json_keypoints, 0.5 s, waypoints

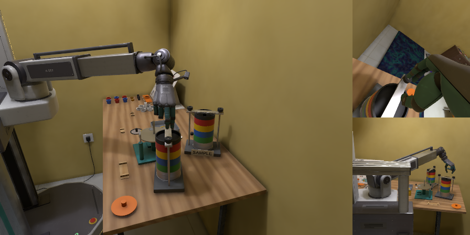R 507 -627 1055, -1 0 -100, -41 -91 0, 37, tips 15 22 122, 23 73 123, 6 73 123, -9 31 78, -18 32 70. Base. Camera 204 -1240 1376, 43 80 -40, 88 -47 0
{"arm": {"points": [508.6, -627.6, 1175.0, 519.1, -601.4, 1054.9, 495.8, -653.1, 1055.0], "thumb": [14.5, 21.7, 122.2], "index": [23.4, 73.5, 123.2], "middle": [6.2, 73.3, 122.9], "ring": [-8.5, 31.3, 78.0], "little": [-18.3, 32.2, 70.3]}, "base": [0.0, 0.0, 0.000]}

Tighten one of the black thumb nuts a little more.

{"arm": {"points": [519.5, -593.6, 1177.8, 514.9, -565.2, 1057.9, 524.1, -621.2, 1057.7], "thumb": [14.6, 21.5, 122.3], "middle": [6.1, 73.4, 122.8], "ring": [-8.5, 31.1, 77.5], "little": [-18.1, 32.5, 71.0]}}
